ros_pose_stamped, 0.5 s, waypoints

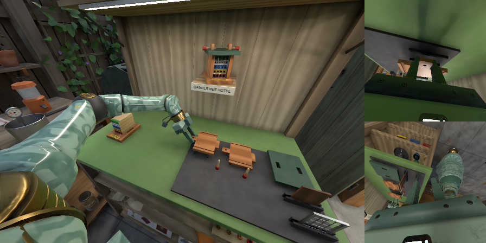R 462 -424 1038, 1 47 -88, -76 -57 -31, 31. L 571 259 922, 12 -56 -82, 98 22 0, 30. Base. Head 34 34. Camera 162 49 1338, 68 46 -57, 56 -83 0
right_pose: {position: {x: 0.4622, y: -0.4236, z: 1.0382}, orientation: {x: -0.882, y: 0.405, z: 0.096, w: 0.221}}
right_gripper: {position: 0.0305}
left_pose: {position: {x: 0.5712, y: 0.2594, z: 0.9218}, orientation: {x: 0.596, y: 0.744, z: -0.189, w: 0.235}}
left_gripper: {position: 0.0295}
base: {forward: 0.0000, left: 0.0000, turn_left: 0.000}
head: {pan: 0.589, tilt: 0.602}

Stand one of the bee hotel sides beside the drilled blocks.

right_pose: {position: {x: 0.4618, y: -0.4233, z: 1.0383}, orientation: {x: -0.882, y: 0.405, z: 0.096, w: 0.221}}
left_pose: {position: {x: 0.5407, y: 0.2511, z: 0.9578}, orientation: {x: 0.596, y: 0.743, z: -0.191, w: 0.235}}
left_gripper: {position: 0.0000}
base: {forward: 0.0002, left: -0.0002, turn_left: 0.000}
